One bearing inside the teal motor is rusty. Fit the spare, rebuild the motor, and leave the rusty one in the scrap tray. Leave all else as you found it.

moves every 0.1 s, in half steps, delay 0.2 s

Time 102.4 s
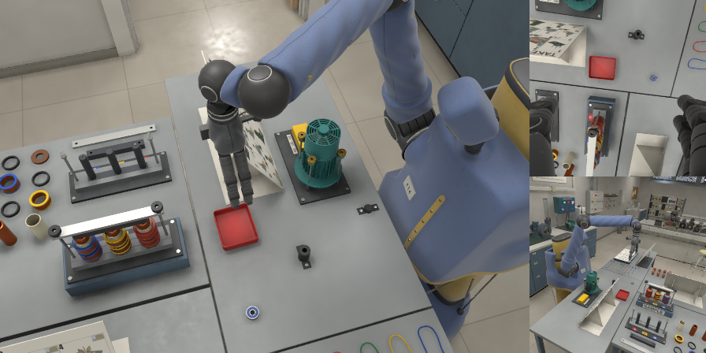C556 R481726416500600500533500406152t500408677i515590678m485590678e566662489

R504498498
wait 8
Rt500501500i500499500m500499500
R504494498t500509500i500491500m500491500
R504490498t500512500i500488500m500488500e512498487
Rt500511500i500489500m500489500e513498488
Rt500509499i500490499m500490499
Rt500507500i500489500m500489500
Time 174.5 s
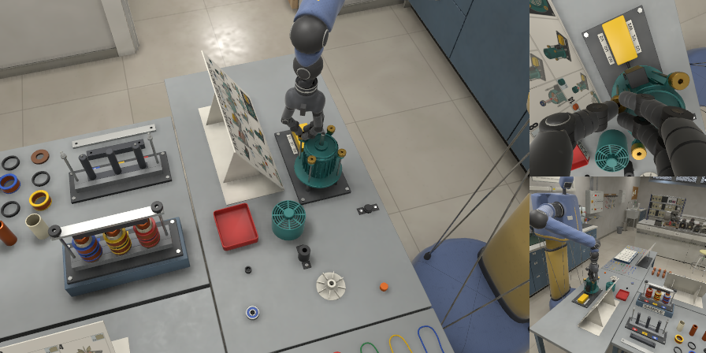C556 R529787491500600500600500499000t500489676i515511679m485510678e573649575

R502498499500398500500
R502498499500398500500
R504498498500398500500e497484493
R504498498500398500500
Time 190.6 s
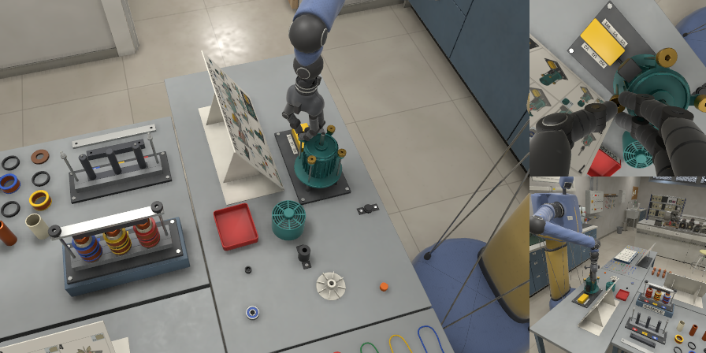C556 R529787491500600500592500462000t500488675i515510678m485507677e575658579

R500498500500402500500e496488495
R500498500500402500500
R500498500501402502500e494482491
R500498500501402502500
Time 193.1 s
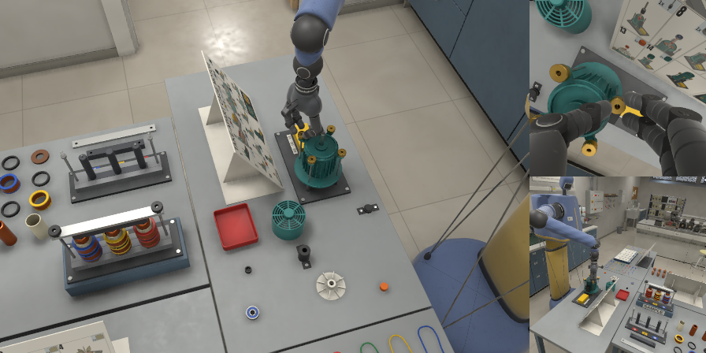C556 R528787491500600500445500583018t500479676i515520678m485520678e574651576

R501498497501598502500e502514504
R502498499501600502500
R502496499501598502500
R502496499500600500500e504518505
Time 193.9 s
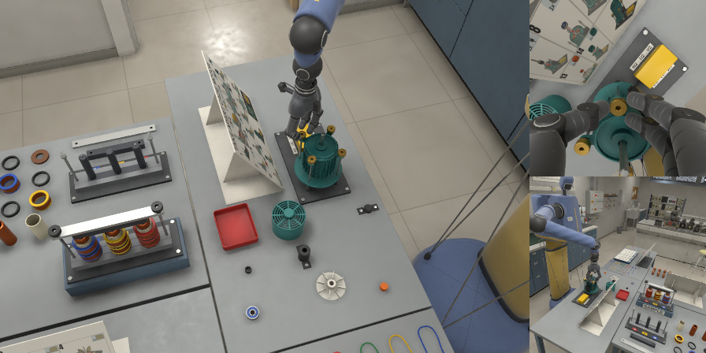C556 R528788491501600501576499565021t500478676i515521678m485521678e574658578

R502496499500594500500
R504500498502598499500
R504496498500600500500
R504496500500598500500
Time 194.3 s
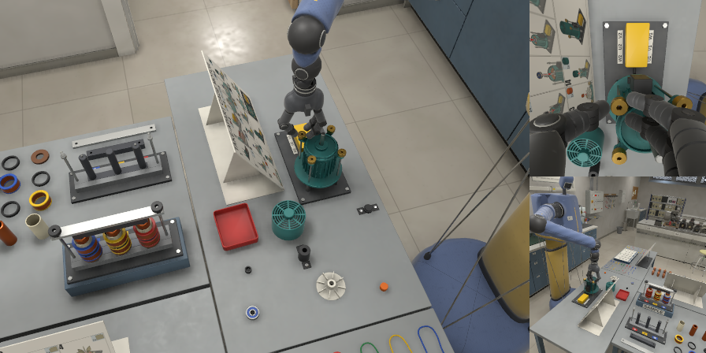C556 R528788491501600500600499502021t500478676i515521678m485521678e575659579

R504498500500598500500e503510507
R502496499500600500500
R502496499500598500500
R504498500502600499500
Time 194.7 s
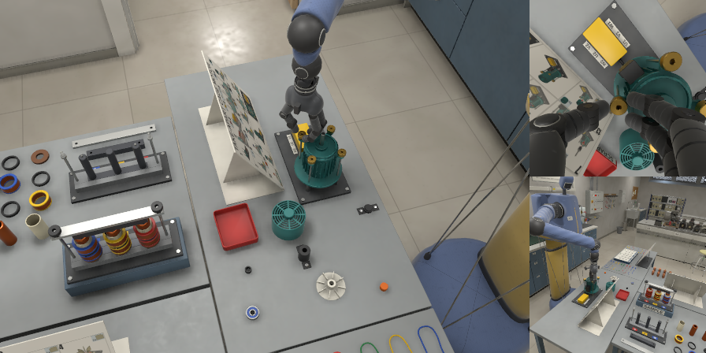C556 R528788492501600499577499436021t500478676i515521678m485521678e576662580

R504496498500600500500e502510504
R504498498500598500500
R504496498500598500500
R504496498500598500500e503516503
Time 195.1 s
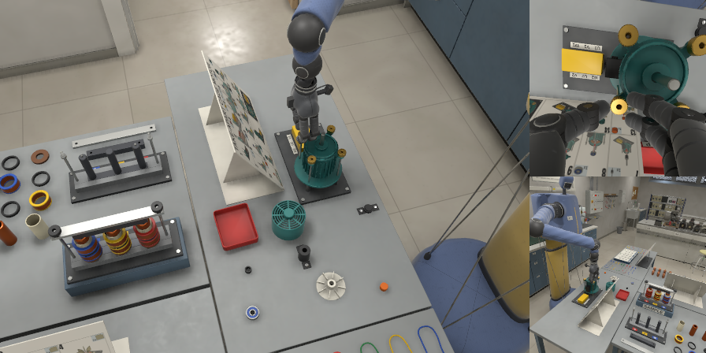C556 R528788492500600498515498401021t500478676i515521678m485521678e577664582

R506498498500600500500
R504498498501600502500e504508505
R504498498501600502500
R503498497500600500500
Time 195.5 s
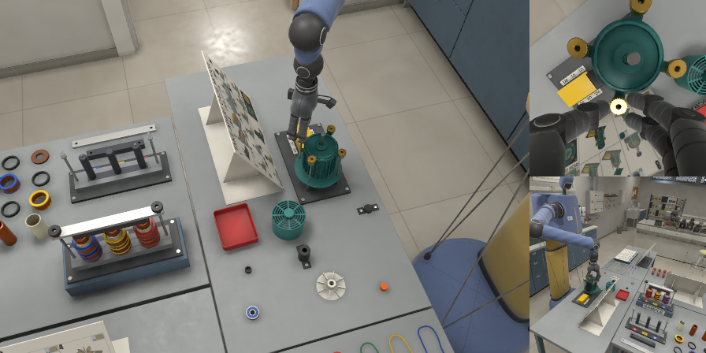C556 R529788492499600499447498415021t500478676i515521678m485521678e578667582

R506500498500598500500
R504502498500598500500e499510498
R503502497501600502500
R502498495501574502500
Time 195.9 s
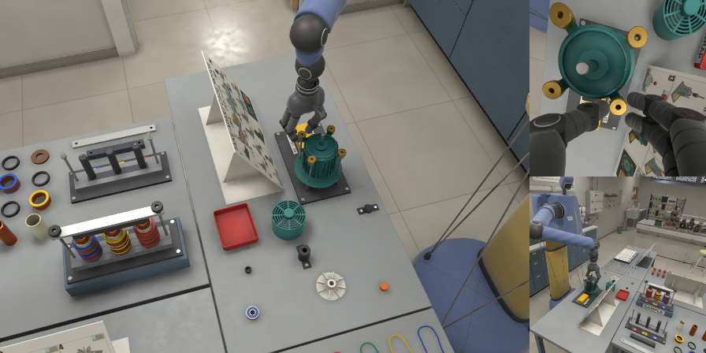C556 R529788491498600500404498472021t500478676i515521678m485521678e578669582

R503498497500536500500
hold
hold
hold
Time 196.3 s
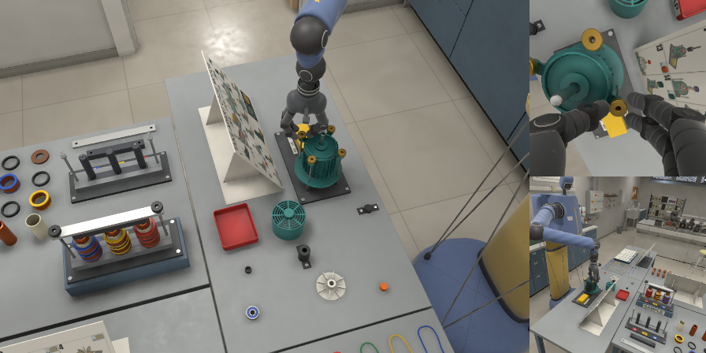C556 R529789491498600500401498515021t500478676i515521678m485521678e578671582

Rt500505500i500496500m500495500
R504496498
R504496498501498502500t500499500i500496500
R502496499501494502500t500498500i500495500m500495500
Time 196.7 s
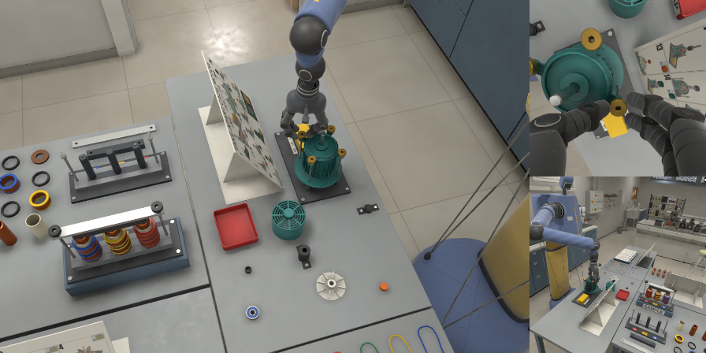C556 R529789491498600500401498514016t500480677i515519678m485518678e578671582

R502498499500480500500m500495500
R502498499500462500500i500495500m500495500
R503498501500436500500t500501500i500499500m500499500e504494505
R504496500500414500500t500506498i500497499m500498499
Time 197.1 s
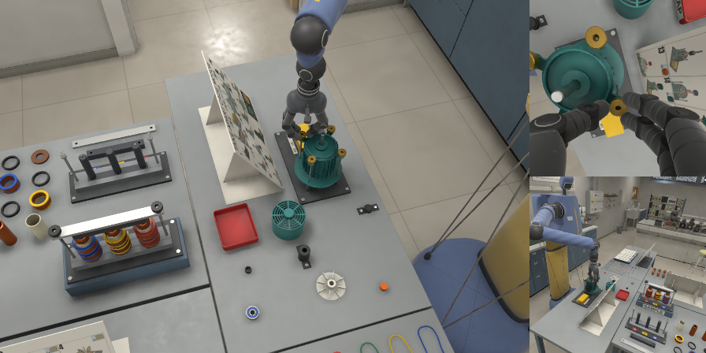C556 R529789491498600500400498500014t500478677i515515678m485514678e578670582

R504498500500404500500t500511496i500493497m500496498
R502498499500400500500t500513495i500489495m500493496e502488504
R502496499500400500500t500510496
R502498499500402500500t500511496m500492497
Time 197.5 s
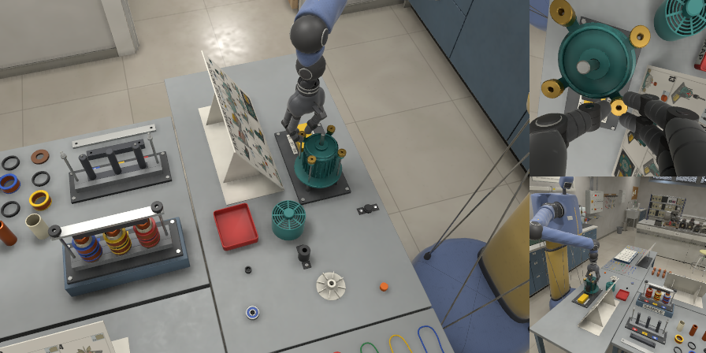C556 R529789492498600499422498438011t500480676i515515678m485513677e578668583

R502498499500400500500i500489496m500494499e497490497
R502498499500400500500t500510497
R500498500500400500500
R500498500502402499500
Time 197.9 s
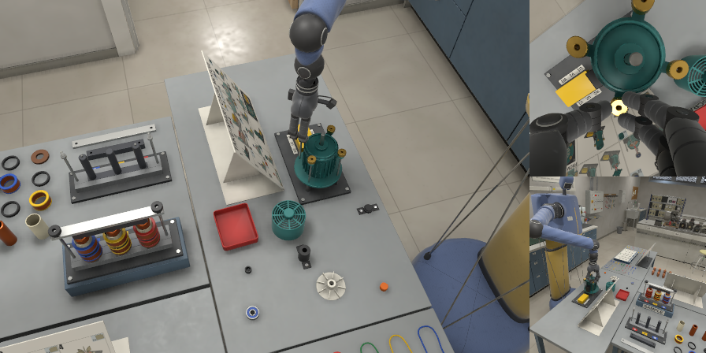C556 R529789492499600498482498402009t500481676i515515678m485511677e578665582

R502500499502402499500t500505498i500492497m500497499e491488489
R501500497500400500500t500502499i500494498m500499499
R501500497500402500500
R502500499500400500500e493492492
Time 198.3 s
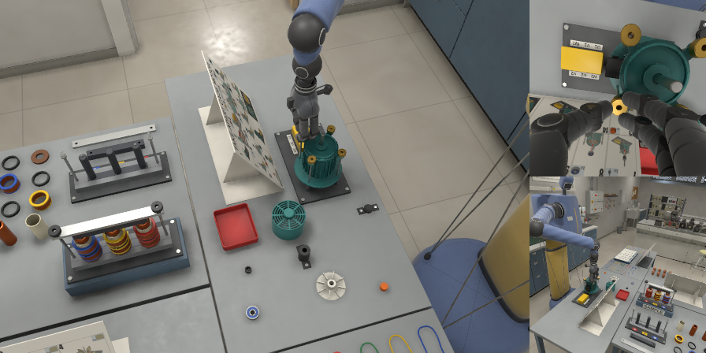C556 R528788492501600498551498414009t500482676i515515678m485512678e577663581

R501500497500400500500i500495498
R501500497500400500500e490484485
R501500497500402500500m500498500
R501500497501402502500
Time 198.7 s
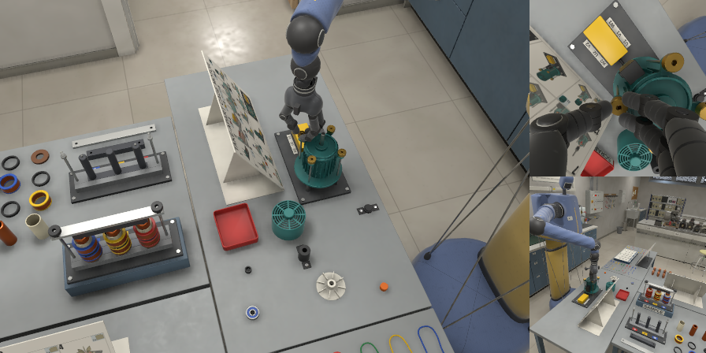C556 R528789491502600499595498470010t500481676i515515678m485512677e575660579

R501500497501400502500e491486489
R501500497500398500500
R501500497500396500500
R504502498500396500500t500502500
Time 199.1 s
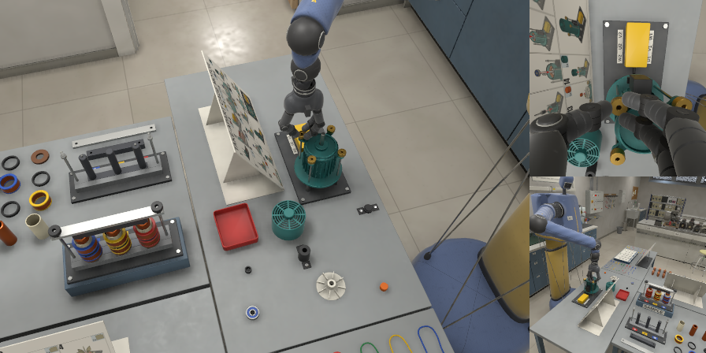C556 R528788491502600501592498540009t500482676i515515678m485513678e573656576

R504502498501396502500e494484490
R502502499501398502500
R503500497500398500500
R503500497500400500500e498488496
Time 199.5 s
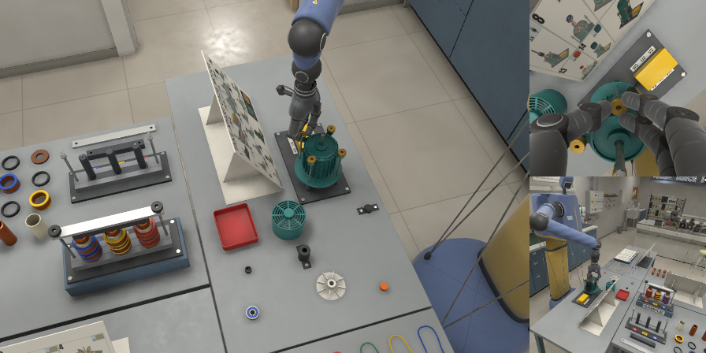C556 R528788491501600502539498592009t500481676i515514677m485512677e572653575

R504502498500400500500
R504502498500400500500e498486496
R504502498500402500500
R504502498500400500500
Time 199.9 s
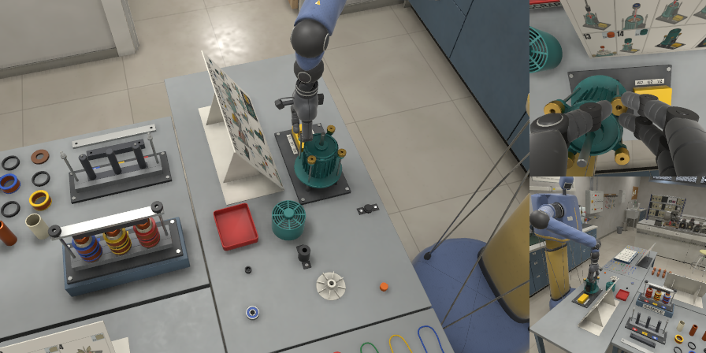C556 R529788491500600502469498595009t500481676i515514677m485512678e572650574

R504502498500406500500e499488498
R504502498498440501500
hold
hold
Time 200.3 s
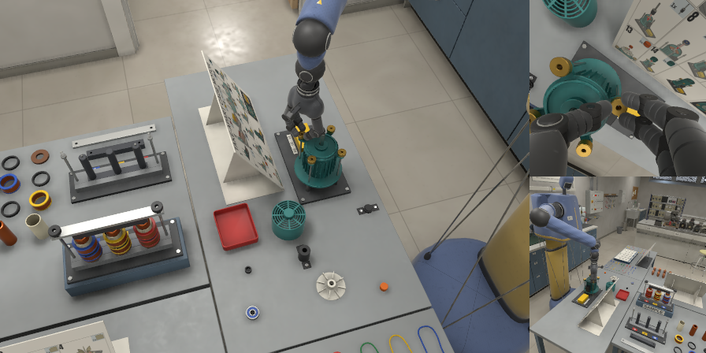C556 R529788491498600501420498560009t500481676i515514677m485512678e572646573

hold
Rt500501500i500498500m500499500
R505502496500504500500t500501500i500500501m500499500e502522506
R505502496500512500500t500498500i500502500m500502500e504534509
R506500498500524500500t500497500i500503500m500503500
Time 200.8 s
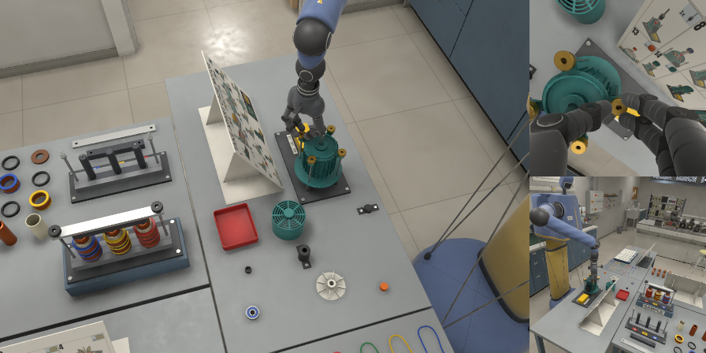C556 R529788491498600501419498559010t500481676i515514678m485513678e572647574

R503494497500554500500t500496500i500504500m500504500
R502486495500582500500i500503500m500503500
R502478495502598499500t500499500m500502500
R501476497503598501500t500501500i500502500m500504500
